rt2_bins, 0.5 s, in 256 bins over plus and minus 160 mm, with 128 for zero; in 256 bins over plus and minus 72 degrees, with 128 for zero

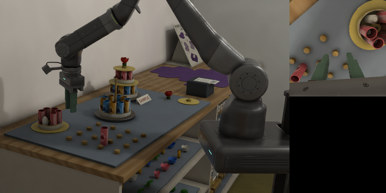R 623 -196 116, 0 -1 -100, 43 -90 1, 35. Base. Camera 524 1281 595, -11 -95 -28, -99 9 5

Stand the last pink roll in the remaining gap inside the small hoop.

0 49 184 120 128 128 86 175 128 128 128
